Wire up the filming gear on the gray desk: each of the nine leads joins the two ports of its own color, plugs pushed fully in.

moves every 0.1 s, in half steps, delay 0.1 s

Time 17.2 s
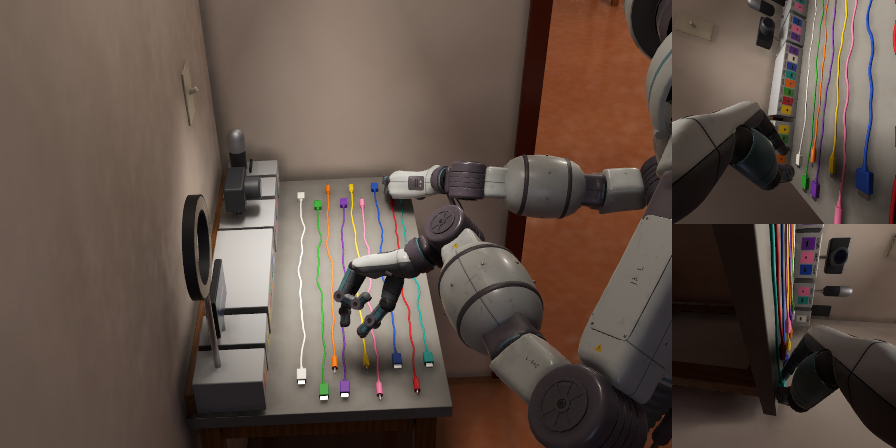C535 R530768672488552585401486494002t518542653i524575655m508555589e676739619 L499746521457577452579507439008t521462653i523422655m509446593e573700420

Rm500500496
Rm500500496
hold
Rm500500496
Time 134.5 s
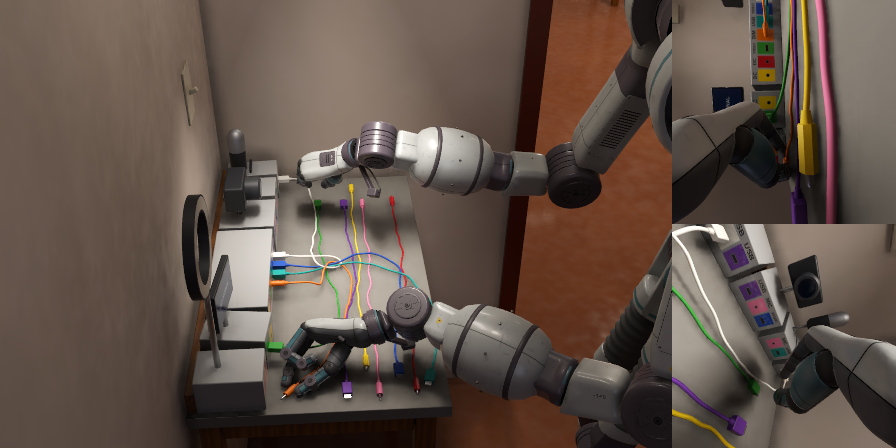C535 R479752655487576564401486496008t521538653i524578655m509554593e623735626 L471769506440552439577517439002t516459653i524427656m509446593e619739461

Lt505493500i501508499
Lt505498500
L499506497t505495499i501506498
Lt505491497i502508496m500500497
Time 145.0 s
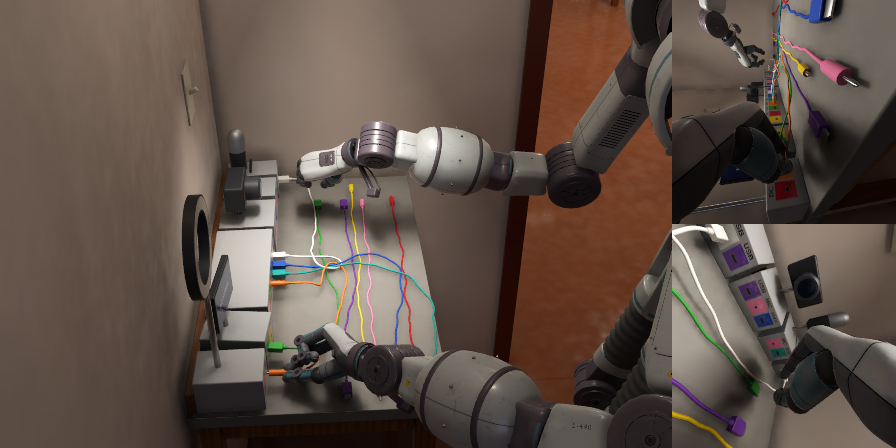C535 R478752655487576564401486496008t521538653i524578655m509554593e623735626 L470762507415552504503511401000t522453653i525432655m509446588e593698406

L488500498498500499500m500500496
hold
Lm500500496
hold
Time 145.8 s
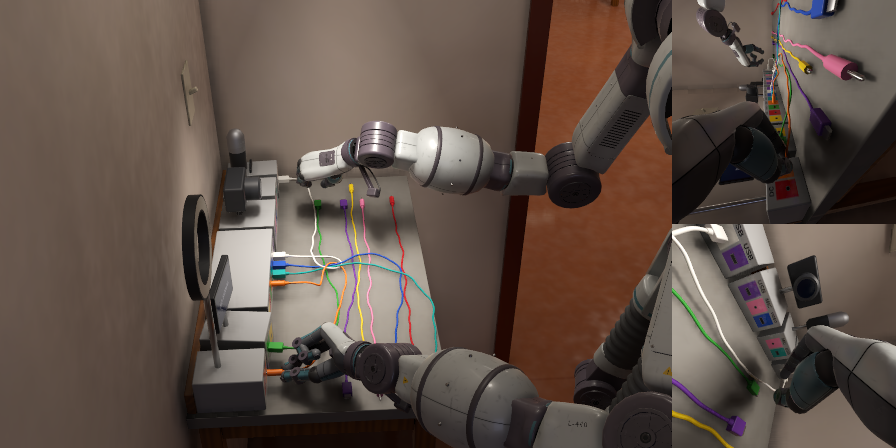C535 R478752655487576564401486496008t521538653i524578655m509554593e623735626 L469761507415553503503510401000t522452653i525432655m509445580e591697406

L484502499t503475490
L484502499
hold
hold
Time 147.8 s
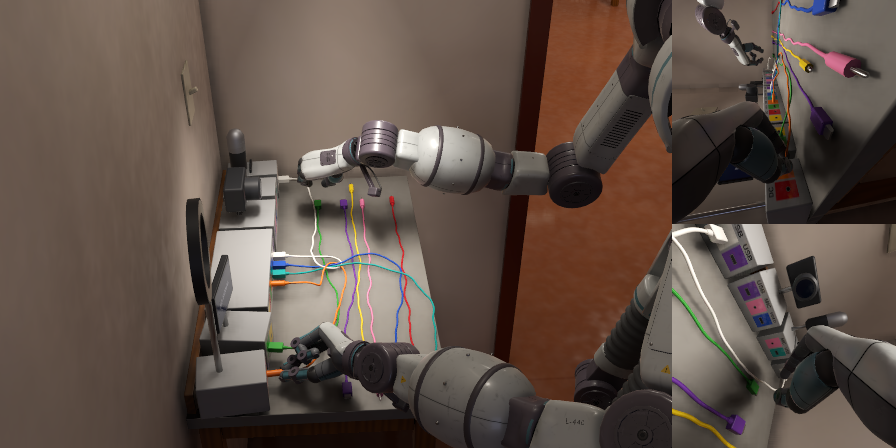C535 R479752655486576564401486496008t521538653i524578655m509554593e623735626 L468762507415553503503510401000t522452653i525433655m509444579e590696406

hold
hold
hold
hold
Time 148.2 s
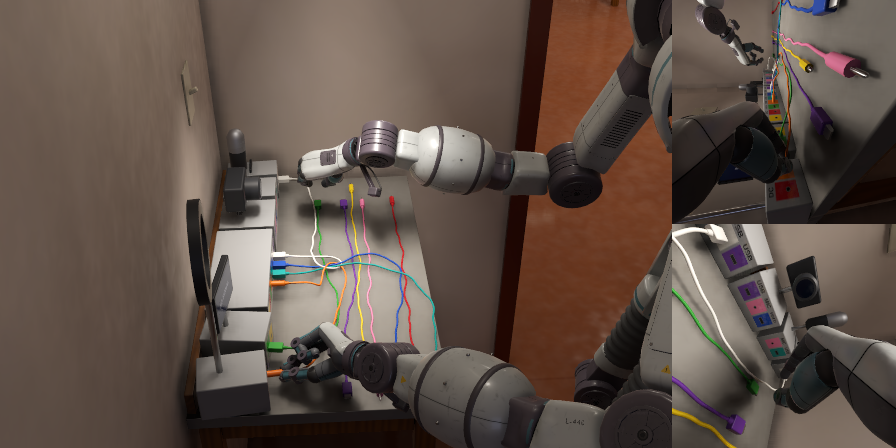C535 R479752655486576564401486496008t521538653i524578655m509554593e623735626 L468762507415553503503510401000t522452653i525433655m509444579e590696406

hold
hold
hold
hold
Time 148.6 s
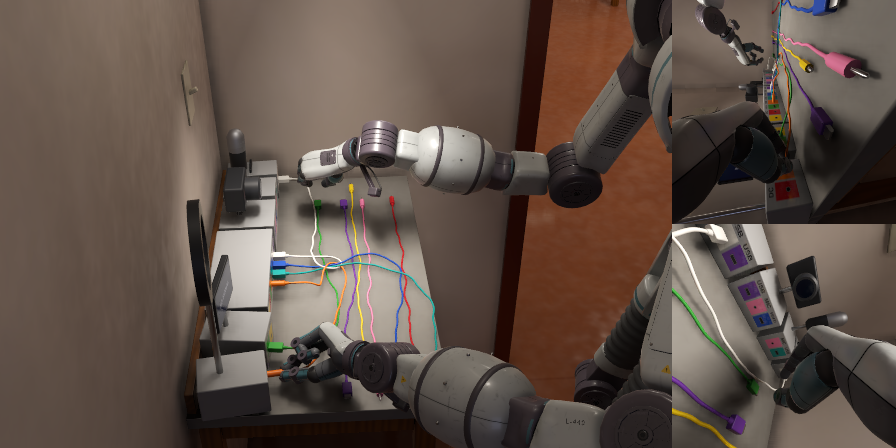C535 R479752655486576564401486496008t521538653i524578655m509554593e623735626 L468762507416553503503510401000t522452653i525433655m509444579e590696406

hold
hold
hold
hold
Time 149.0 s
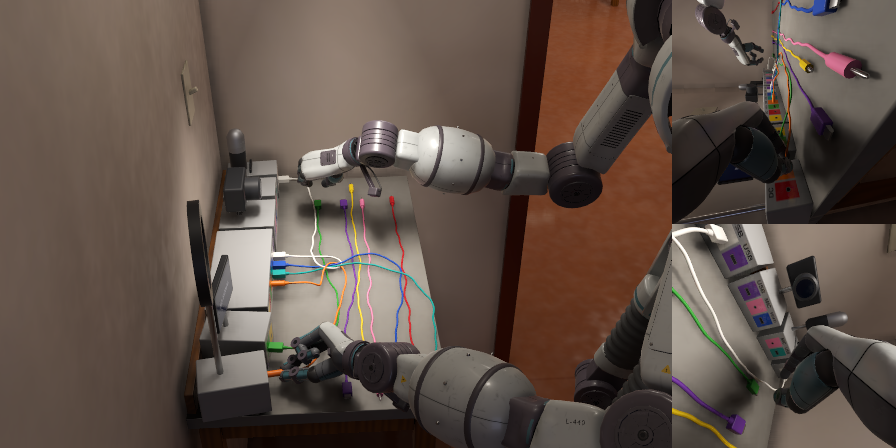C535 R479752655486576564401486496008t521538653i524578655m509554593e623735626 L468762507415553503503510401000t522452653i525433655m509444579e590696406

hold
hold
hold
hold
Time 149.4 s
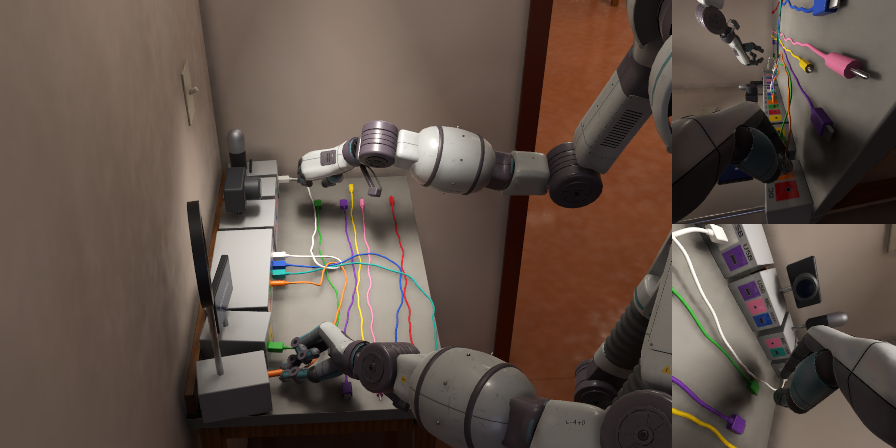C535 R479752655486576564401486496008t521538653i524578655m509554593e623735626 L468762507415553503503510401000t522452653i525433655m509444579e591697406

L476502497t503470487i506530485m500500501
L482502497t501485494i503515493m500501506
L490502499500502500500t500502499i500497499m500500507
L496500501t499509500i498491500m500502510
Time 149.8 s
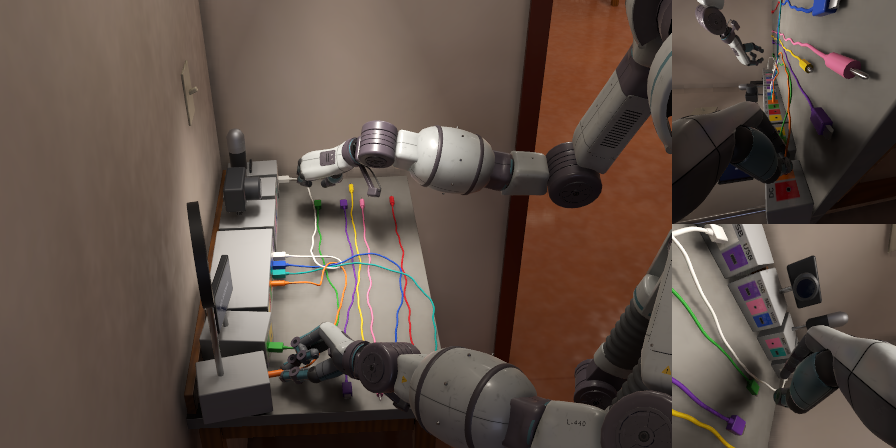C535 R479752655487576564401486496008t521538653i524578655m509554593e623735626 L468762507415553503503510401000t522452653i525431655m509445583e591697406

L498500499t499511501i498490500m500500509
Lt498510501
L502498501t499504500i499498500
L506498502t500499500
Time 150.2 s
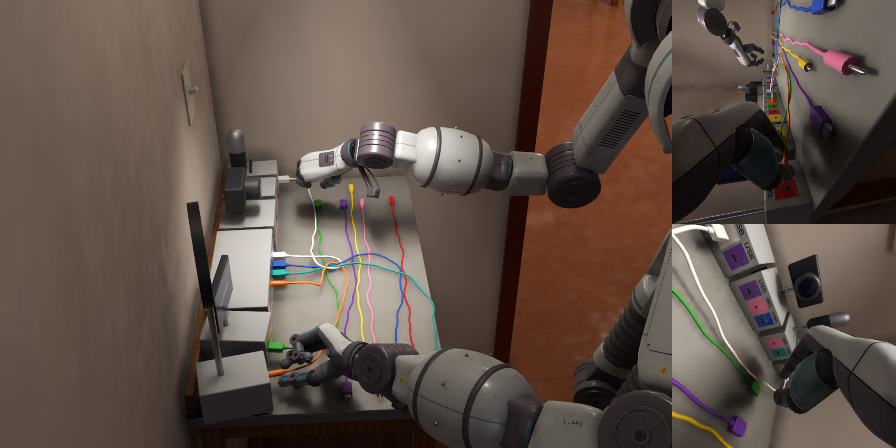C535 R478753655487576564401486496008t521538653i524578655m509554593e623735626 L468762507416553503502510401009t521463653i523421655m509445593e591696405

L514496502i500501500
L519494500
L519492500
L515486500
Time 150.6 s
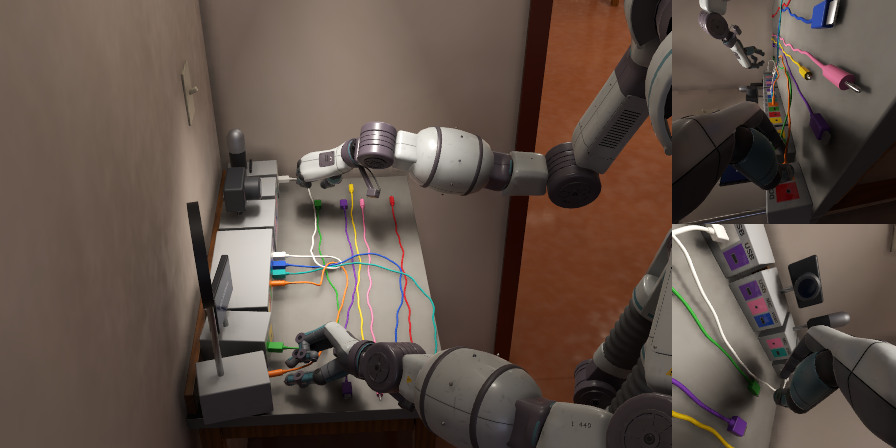C535 R478752655487576564401486496008t521538653i524578655m509554593e623735626 L472761507416553504502510401007t521461653i523422655m509445593e594696404

L518482502500498500500
L522478503499496497500
L530476505495490490500
L534472506491484482500
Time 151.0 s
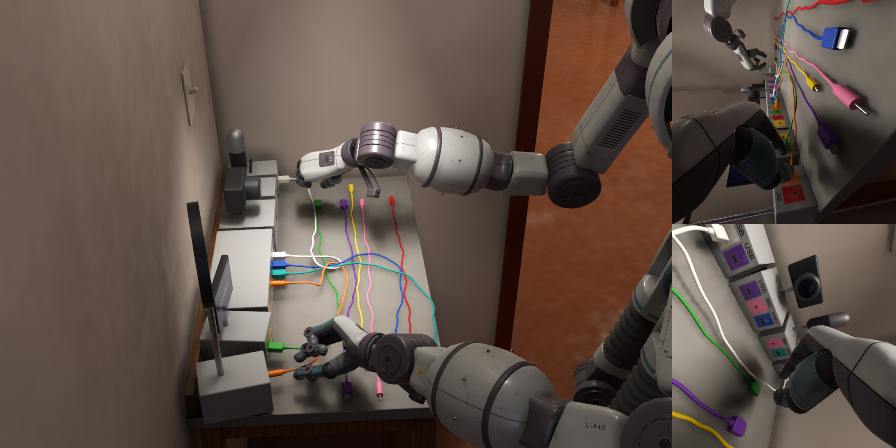C535 R478752655487576564401486496008t521538653i524578655m509554593e623735626 L476757507416555501505509401007t521461653i523422655m509445593e597696403

L537472509488480477500e512518510
L537474509487476475500e507526517
L537476509489474476500
L535476509491472476500t500501500
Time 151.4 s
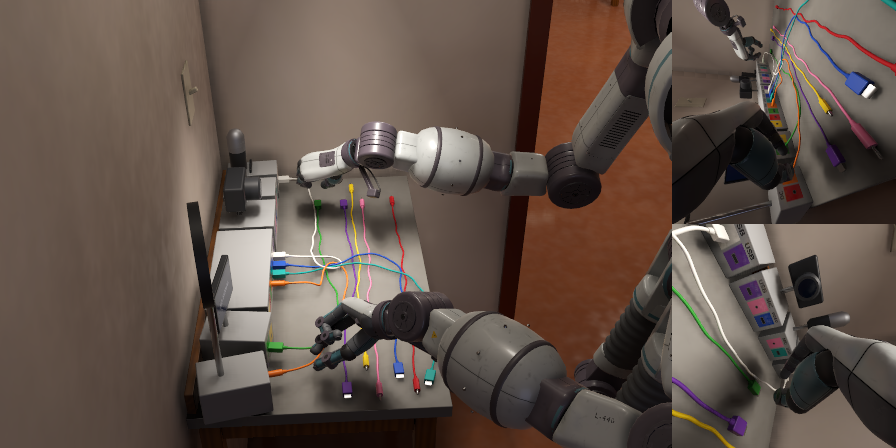C535 R478753655487576564401486496008t521538653i524578655m509554593e623735626 L484753508428567484521499402007t521461653i523422655m509445593e599700405

L537478508493472477500
L540482506495470477500
L542484507496470480500
L542484507500468481500
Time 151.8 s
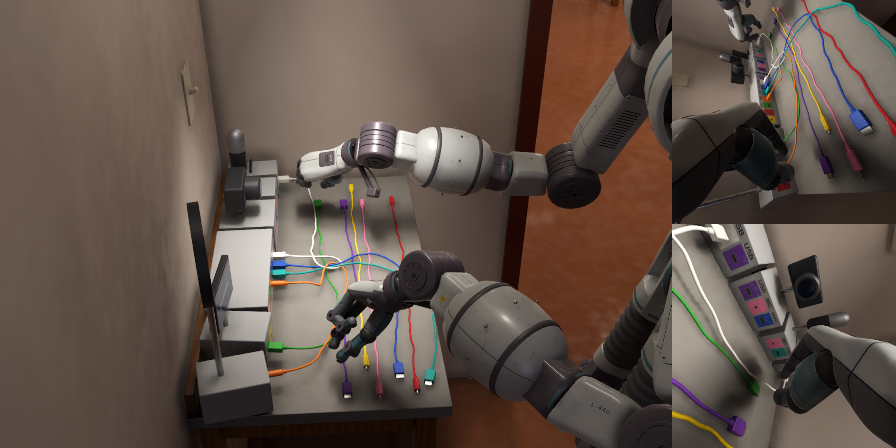C535 R478752655487576564401486496008t521538653i524578655m509554593e623735626 L494749509445577468539490409008t521462653i523422655m509445593e599706411

L544488506501466484500
L548494507502464486500i500499500
L551496505504464493500
L553500506505464497500
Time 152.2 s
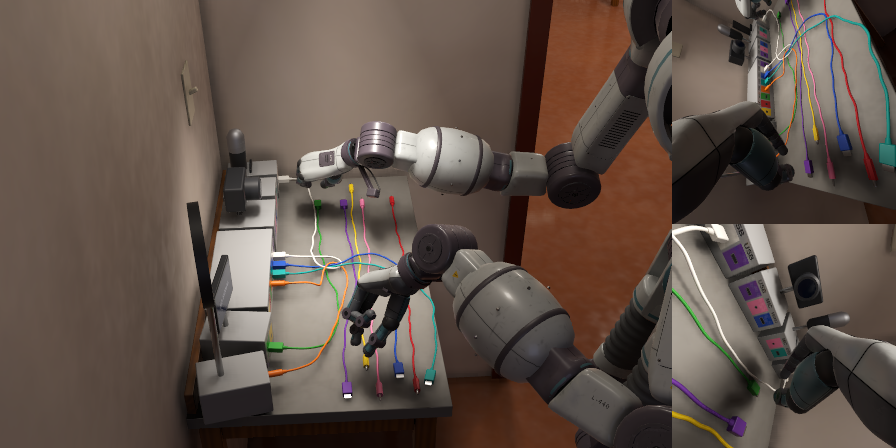C535 R478752655487576564401486496008t521538653i524578655m509554593e623735626 L504747509463583458559486421008t521462653i523422655m509445593e601714418

L555506505506464502500
L557508505504466508500
L555510505503466511500
L555512507503466516500
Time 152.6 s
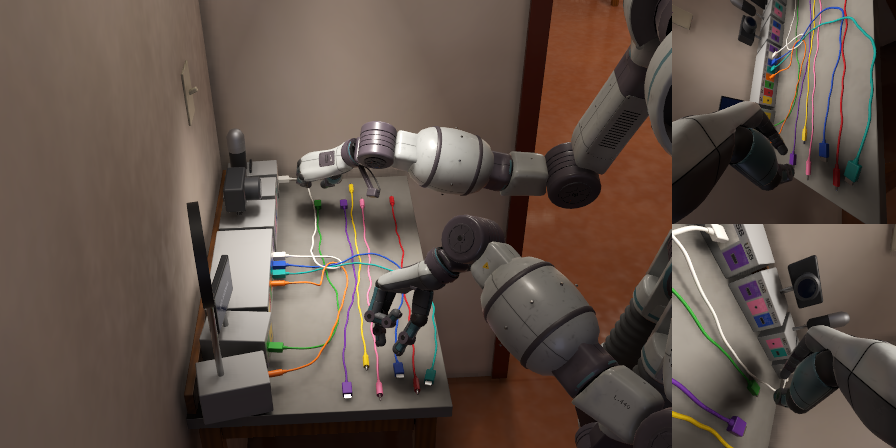C535 R478752655487576564401486496008t521538653i524578655m509554593e623735626 L517748510472584453578492438008t521462653i523421655m509445593e612722426

L553514506500468519500
L553516506498470520500t500501500
L551516505497472522500
L548514507495472522500e563520539
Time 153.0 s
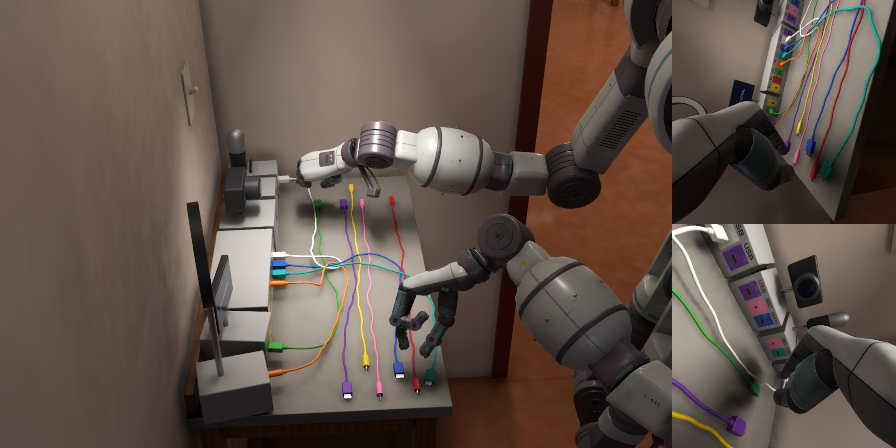C535 R478752655487576564401486496008t521538653i524578655m509554593e623735626 L528751511472581448590504457009t521463653i523421655m509445593e627729434

L538512506495476517500
L526508504496484513500
L514508502498492508500
hold
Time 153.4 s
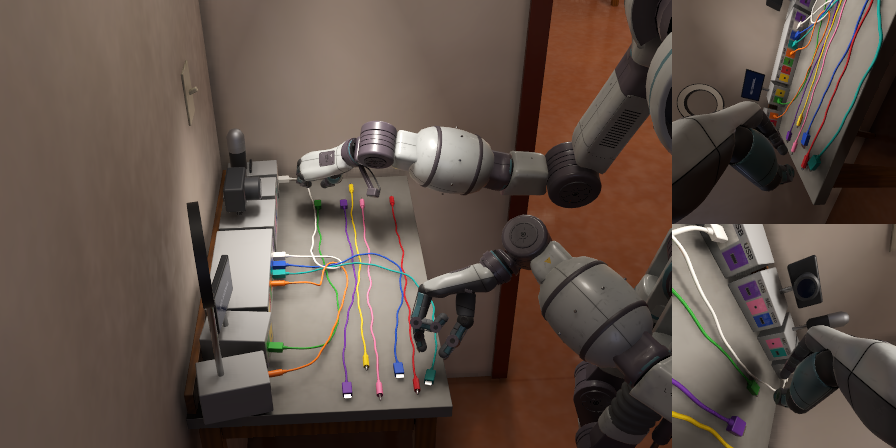C535 R478752655487576564401486496008t521538653i524578655m509554593e623735626 L535753511471577442595514471009t521463653i523421655m509445593e638732441

hold
hold
R508516515506500500500
R514532529513502500500
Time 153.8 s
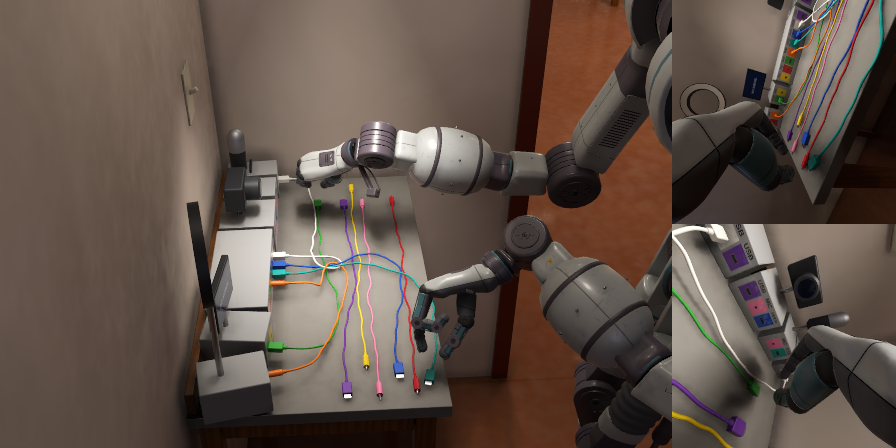C535 R479753656487575565401486496008t521538653i524578655m509554593e624735626 L535753511471576442595514472009t521463653i523421655m509445593e639732441

R520546542516502501500
R518546541518502502500 L500500500
R512542529513500500500
R505534512506500500500
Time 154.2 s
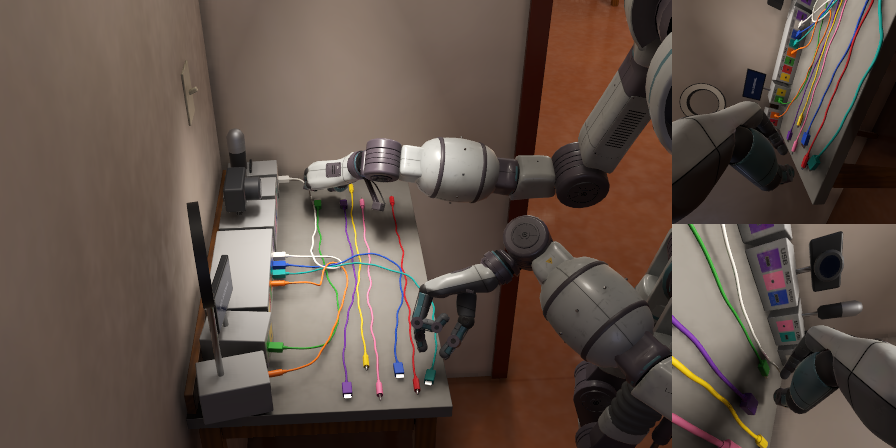C535 R482762664488568573401486496008t521538653i524578655m509554593e628736627 L535753511471576442595514472009t521463653i523421655m509445593e639732441

R499526504
R494522498
R489512496
R483504493
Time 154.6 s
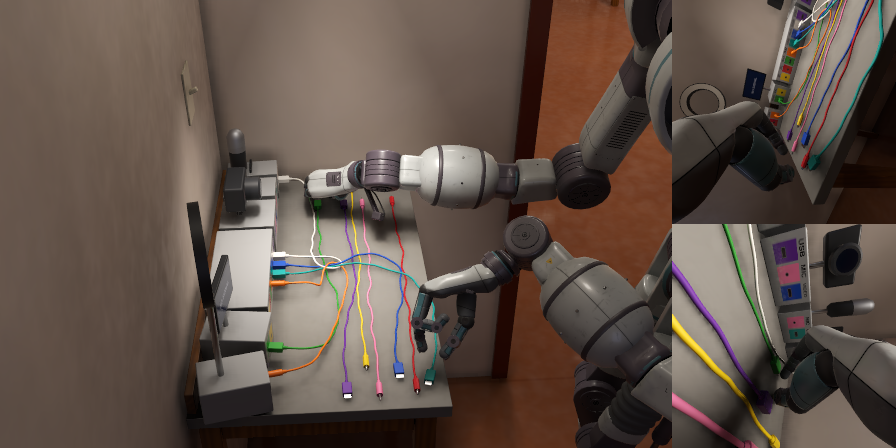C535 R481767665488566574401486496009t520537653i524578655m509554593e628736626 L535753511471576442595514472009t521463653i523421655m509445593e639732441

R483502488t502501500
R486502483
R493502477e495498509
R497502470t503501500e499496523
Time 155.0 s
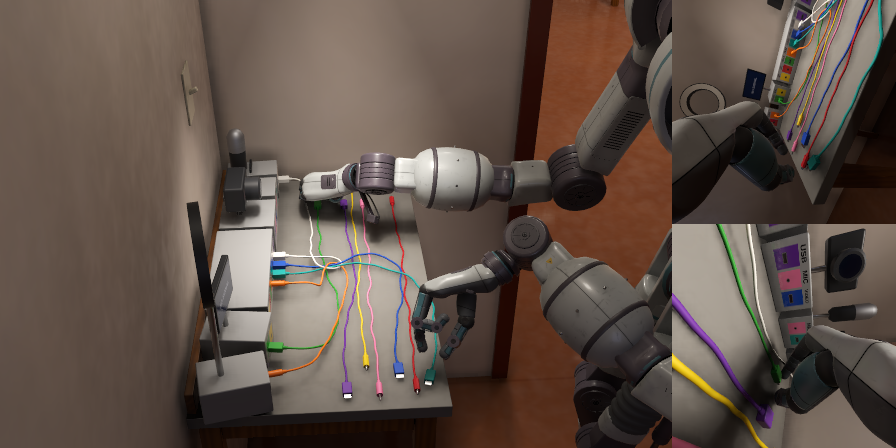C535 R479767662488566574401487496008t519538653i524578655m509554593e626736625 L535753511471576442595514472009t521463653i523421655m509445593e639732441

R501502471e500498513
R501504471t504500500
R501508477t505500500
R502510486
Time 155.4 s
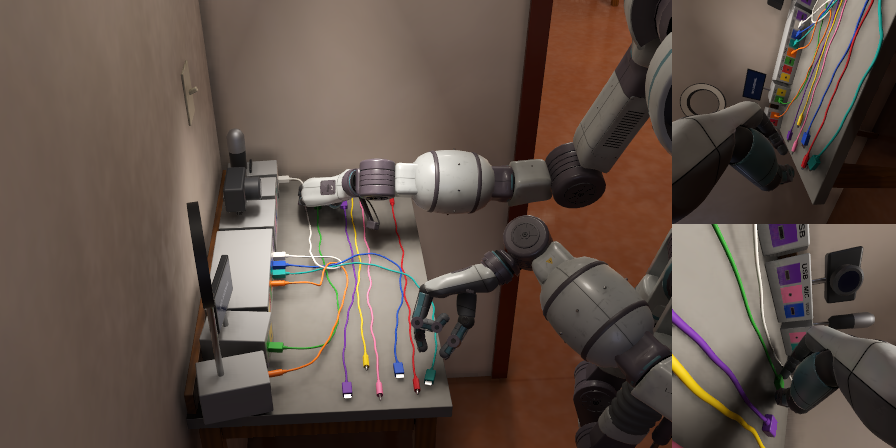C535 R478767656488566574401486496007t519539653i524578655m509554593e625736626 L535753511471576442595514472009t521463653i523421655m509445593e639733441

R502510492
Rt507499500
Rt506500501i500499500
Rt504503501i500496500
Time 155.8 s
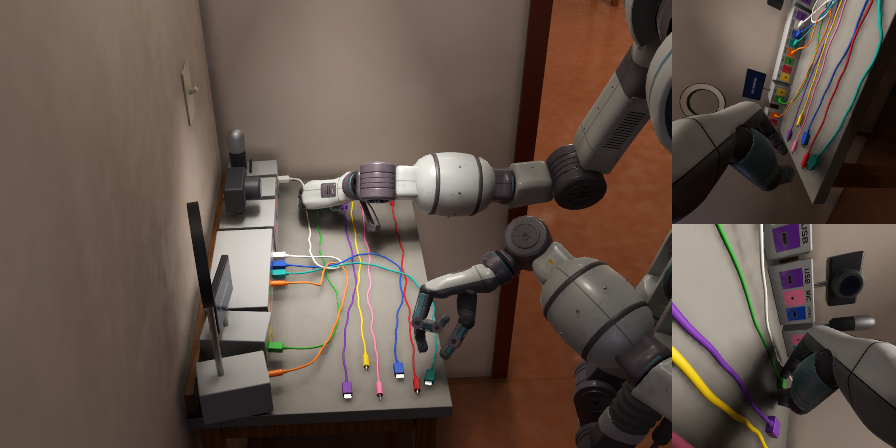C535 R479767655488566574401487496006t517540652i524578655m509554593e625736625 L535753511471576442595514472009t521463653i523421655m509445593e639733441

Ri500496500
Rt505505500i501495500
Rt505502500i501498500
Rt505507499i501492498m500500499
Rt505513497i502487496m500499496
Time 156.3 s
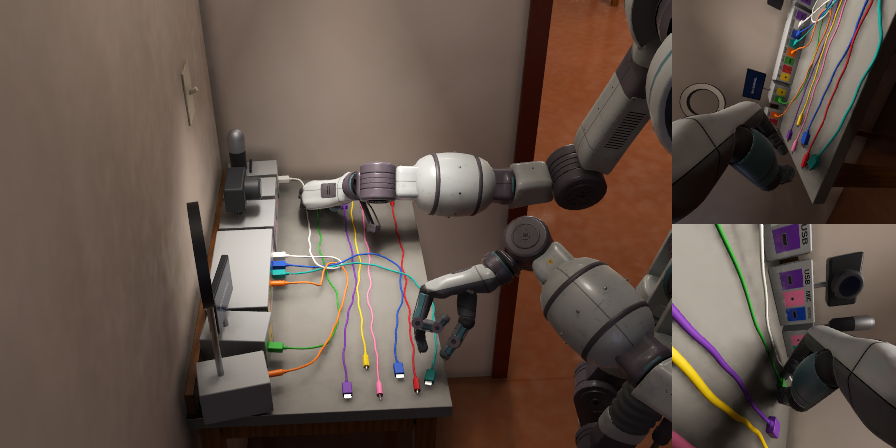C535 R479767655488566574401486496004t517541653i524576656m509554593e625736625 L535753511471576442595514472009t521463653i523421655m509445593e639733441

Rt506516496i503484495
Rm500500496
Rt505515496m500500496
Ri502484495m500500496
